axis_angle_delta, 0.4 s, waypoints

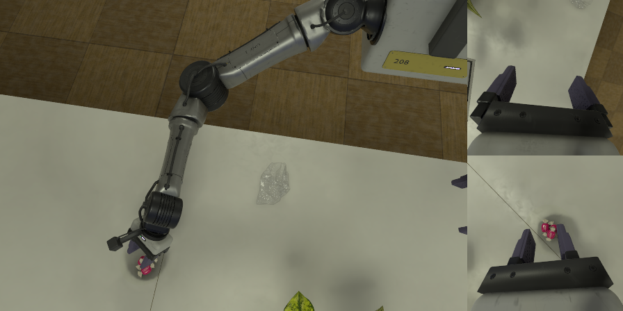R 617 -638 120, 46 -34 -82, -60 -80 0, 40. L 445 67 316, 3 -52 -85, -100 -8 2, 94. Base. Camera 795 -375 1160, -42 -7 -91, -16 99 0

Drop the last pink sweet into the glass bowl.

right position: -5.0 3.6 5.1; rotation: 0.53 0.84 -0.13 0.5; gripper: 9.4
left position: 0.0 0.0 0.0
base: 0.0 0.0 0.0
